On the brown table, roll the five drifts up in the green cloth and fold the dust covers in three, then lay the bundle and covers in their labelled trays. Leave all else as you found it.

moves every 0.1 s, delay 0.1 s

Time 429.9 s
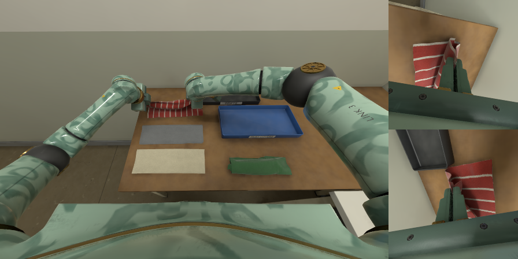C558 R505620370500583555500555417003e566548311 L445620368500584555500445584003e403585280 E500558

R500507489505500500500 L500507489505500500500
R500508490505500500500 L500508490505500500500
R500509491505500500500 L500509490505501500500
R500508491506500500500 L500509491505500500500
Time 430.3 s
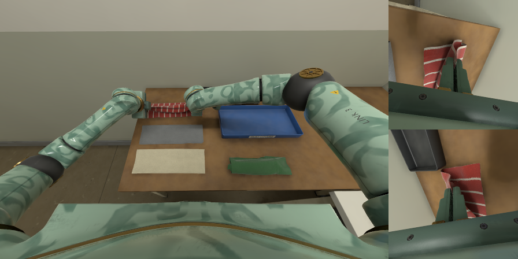C558 R505624366500579561500561421003e567551310 L445624363500579561500439579003e400588274 E500558

R500508490506500500500 L500508491506500500500
R500509490505500500500 L500508491506500500500
R500508492505500500500 L500509491505500500500
R500507493504499500500 L500507492504500500500
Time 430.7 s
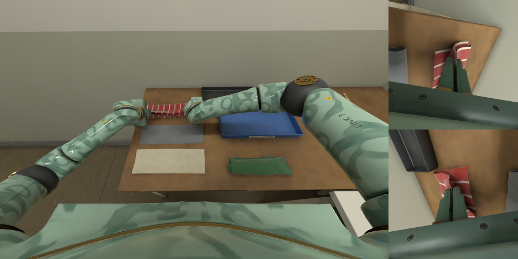C558 R505628362500574568500568426003e568555309 L445628359500574567500433574003e398590267 E500558

R500507493503499500500 L500506493503500500500
R500505494503500500500 L501505494503500500500
R500504495503500500500 L501505495
R500503496 L500503496502500500500
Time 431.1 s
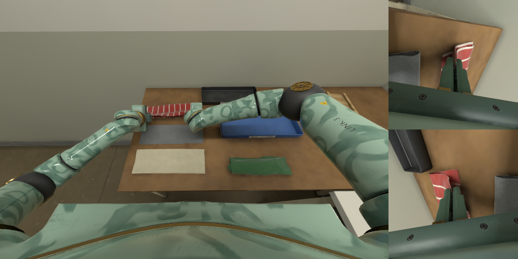C558 R505630359500570571500571430003e568558308 L445631357500571571500429571003e397591263 E500558

R501502498 L499502498
L500501499
hold
hold
R500499499501500500500 L500499499
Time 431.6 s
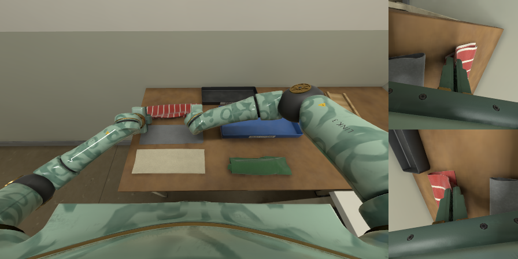C558 R505631358500570572500572430003e568559308 L445632356500570572500428570003e396592262 E500558

R500499499501500500510 L500499499500500500510
R500499498500501500506 L500499498500500500506
R499499497 L500498497500500500503
R499497494 L500496493
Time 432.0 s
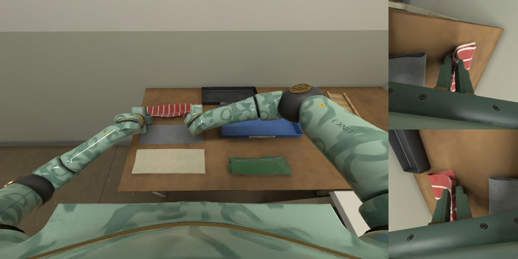C558 R505631358501569572499572431007e568559308 L445632355500570572500428570007e396592262 E500558

R500495490500500500507 L500495490
R500494487499500500500e502495502 L500494488499500500500
R500493486498500500500 L500493486498500500500
R499491487 L500491487498500500500
